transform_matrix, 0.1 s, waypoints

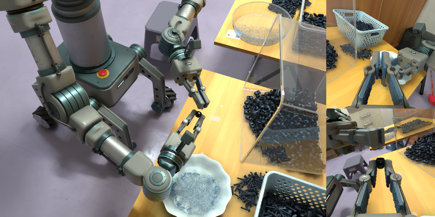R 550 -179 124, -3 100 -4, 96 2 -26, 14. L 554 -155 174, 78 -62 -13, -59 -78 21, 3. Camera 736 -632 841, -32 50 -81, 86 50 -3
right matrix: 0.262 0.965 -0.030 0.550 0.048 0.018 0.999 -0.179 0.964 -0.263 -0.042 0.124; gripper: 0.014
left matrix: 0.228 -0.588 0.776 0.554 0.086 -0.782 -0.617 -0.155 0.970 0.208 -0.128 0.174; gripper: 0.003

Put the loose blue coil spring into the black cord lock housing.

right matrix: 0.262 0.965 -0.030 0.550 0.057 0.015 0.998 -0.178 0.963 -0.263 -0.051 0.123; gripper: 0.000
left matrix: 0.228 -0.588 0.776 0.552 0.086 -0.782 -0.617 -0.157 0.970 0.208 -0.128 0.169; gripper: 0.000
